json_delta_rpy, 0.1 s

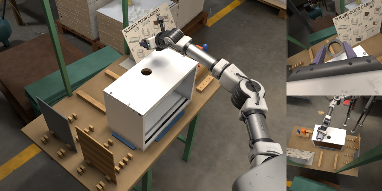R 1087 -24 346, 81 16 -56, 19 -98 1, 56. Base. Camera 100 416 1114, 63 -27 -72, -39 -92 1

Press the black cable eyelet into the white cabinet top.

{"arm": {"grip": 0.42}, "base": {"forward": -7.8, "left": 18.5, "turn_left": -0.9}}
